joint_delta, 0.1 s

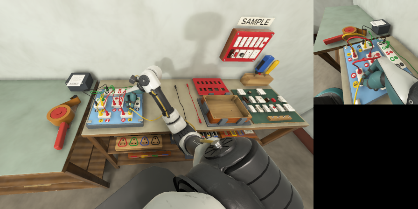R joints 26 22 113 56 -105 21, 469 -192 81, -33 43 -84, 93 30 -22, 0, tips 16 32 127, 17 47 124, 7 45 63, -10 43 56, -22 42 51. Torso joints 284. Base. Head -38 46. Camera 92 -51 579, 48 -42 -76, -61 -79 5

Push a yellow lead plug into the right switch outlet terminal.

R490497497492505492500t499522494i502491496m500500500r500499501l500500500 B500500500
